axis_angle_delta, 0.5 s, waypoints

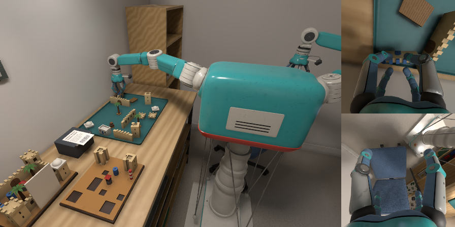R 345 -239 260, 0 0 -100, 0 100 0, 126, tips 0 -73 123, 72 0 123, 0 72 123, -72 0 123. L 268 808 66, 0 -1 -100, -55 -84 1, 37, tips 0 25 123, 25 0 123, 0 -25 123, -25 0 123. Base. Camera -759 158 632, 81 22 -54, 27 -96 1

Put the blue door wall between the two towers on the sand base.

right position: 0.0 -0.1 0.0; rotation: -0.67 -0.59 -0.44 0.1
left position: 0.1 -0.1 -2.1; gripper: 2.2; thumb: 0.0 -0.9 0.0; index: -0.7 0.0 0.0; middle: 0.0 0.7 0.0; ring: 0.7 0.0 0.0
base: 0.0 0.0 0.0
